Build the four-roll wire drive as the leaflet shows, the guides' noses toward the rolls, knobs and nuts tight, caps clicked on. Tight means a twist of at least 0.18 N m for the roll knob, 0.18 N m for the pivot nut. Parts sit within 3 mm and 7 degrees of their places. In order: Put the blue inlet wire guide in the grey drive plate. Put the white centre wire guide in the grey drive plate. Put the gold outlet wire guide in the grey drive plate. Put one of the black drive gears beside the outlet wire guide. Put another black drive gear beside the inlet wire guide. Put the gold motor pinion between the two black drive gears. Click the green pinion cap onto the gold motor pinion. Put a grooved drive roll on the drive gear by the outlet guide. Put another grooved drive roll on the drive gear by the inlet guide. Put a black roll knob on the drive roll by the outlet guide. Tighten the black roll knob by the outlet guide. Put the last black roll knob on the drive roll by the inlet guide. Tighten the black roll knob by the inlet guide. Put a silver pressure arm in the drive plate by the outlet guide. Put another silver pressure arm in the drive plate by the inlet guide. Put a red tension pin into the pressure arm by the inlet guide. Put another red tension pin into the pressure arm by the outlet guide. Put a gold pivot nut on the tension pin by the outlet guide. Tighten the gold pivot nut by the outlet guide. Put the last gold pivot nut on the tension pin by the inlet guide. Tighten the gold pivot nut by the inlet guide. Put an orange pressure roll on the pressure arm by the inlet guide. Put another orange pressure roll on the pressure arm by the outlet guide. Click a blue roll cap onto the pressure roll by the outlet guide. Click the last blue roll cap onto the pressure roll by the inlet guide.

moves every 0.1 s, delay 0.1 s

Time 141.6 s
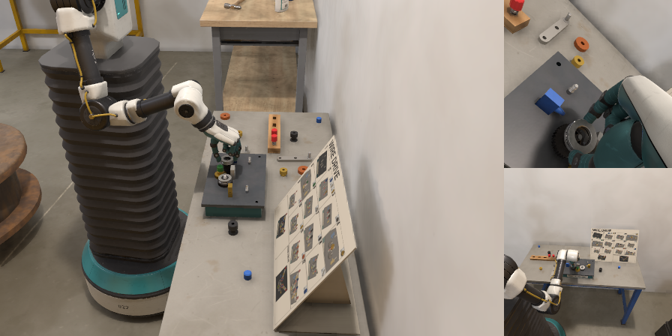C535 R479700553500600500600500509021t515522624i515571625m506545563r490543556l478542551e382670573

R500505501
R500505501
R500504501
R500504501
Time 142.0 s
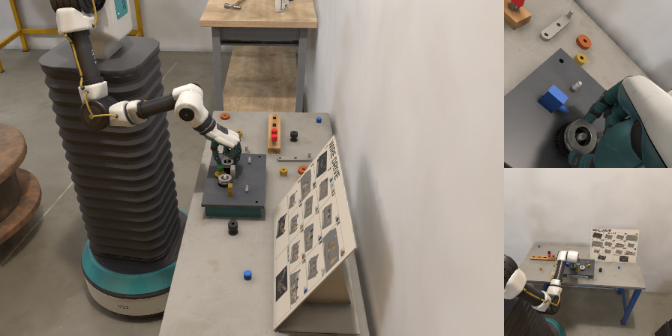C535 R479702553500600500600500509021t515522624i515571625m506545563r490543556l478542551e382670574

R500505501
R500505501
R500503501
hold
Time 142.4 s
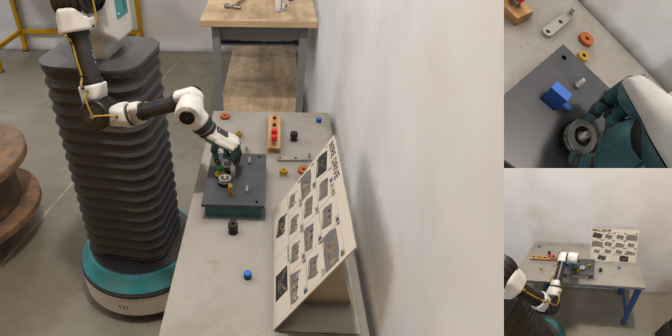C535 R479705553500600500600500509021t515522624i515571625m506545563r490543556l478542551e382670575

R499500501
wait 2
Rt500510498i501490498
Rt500503500i500497500
R500499501t500499500i500501500
Rt500497500i500503500
Rt500495500i500504500
Rt500495500i500506500m500499505r500500503l501498503
